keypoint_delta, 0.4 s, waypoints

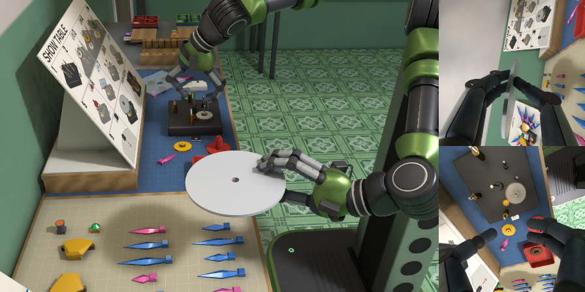R -48 521 987, -2 100 0, 98 2 -20, 43, tips 0 -31 129, 12 30 131, -12 30 131. L 89 447 603, -91 -17 37, -16 98 7, 0, tips 0 9 144, 12 -7 146, -12 -6 146. Base. Camera 625, 1 56 83, 100 -2 0

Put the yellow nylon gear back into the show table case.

R471555440493499500503501500t500501500i500500500m500500500 L500500498500500500500500500t500475486i500527483m500523487 B500500500
